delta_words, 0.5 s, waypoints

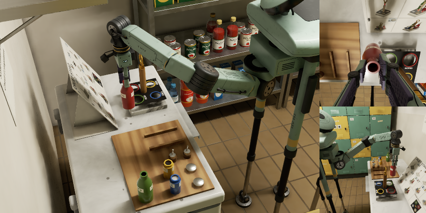R -177 954 1319, 0 100 0, -30 1 95, 25. Camera 1181, -3 64 77, 100 4 0

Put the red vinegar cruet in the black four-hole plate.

R down 6 away 156 tipaway 0 close 11
